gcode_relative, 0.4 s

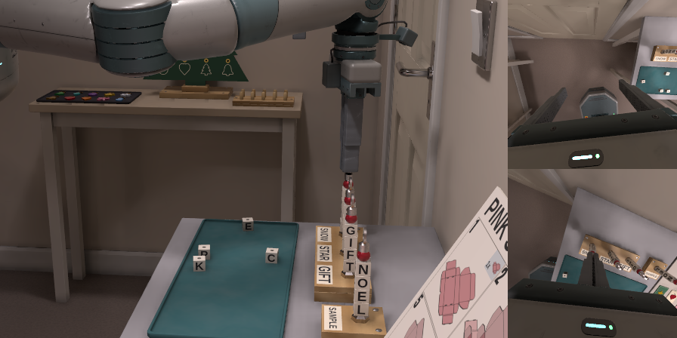R 728 -378 146, 0 0 -100, 5 -100 0, 2. L 691 -3 314, 0 0 -100, 0 -100 0, 128. Camera 485 -1440 468, 8 95 -29, 100 -9 0

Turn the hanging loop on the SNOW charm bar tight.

T1 G91 G1 X0.4 Y-0.1 Z0.0 A-0.1 B0.1 C-22.0 S0.0
